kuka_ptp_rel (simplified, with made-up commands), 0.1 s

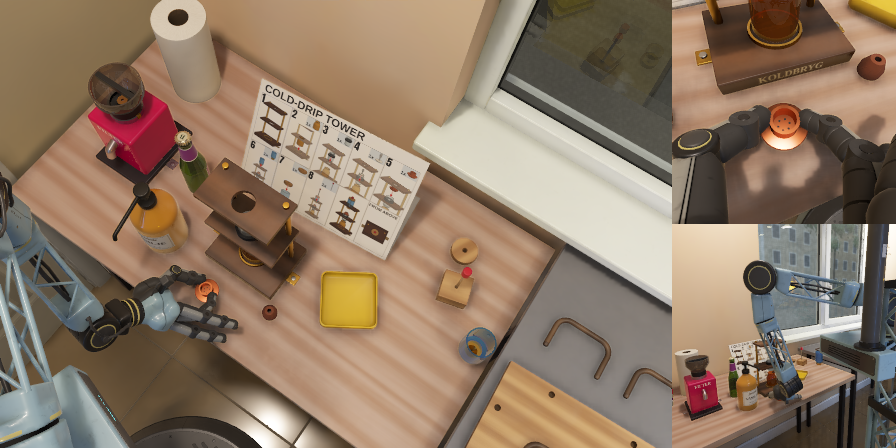R joints -72 71 -4 127 62 -56 113, 430 331 33, 79 -8 -60, -10 -99 0, 25, tips 0 -25 176, 30 116 164, 0 24 178, -30 116 164. Torso joints 715. Base. Camera 364 -162 1505, 26 27 -93, 77 -64 3

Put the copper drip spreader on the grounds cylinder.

PTP_REL {A1 0.10, A2 -1.03, A3 -0.07, A4 0.66, A5 0.03, A6 0.14, A7 -0.40}
GRIP(10.9)
SET_index({index_x 0.0, index_y -2.6, index_z 1.5})
SET_ring({ring_x 0.0, ring_y -2.4, ring_z 1.2})
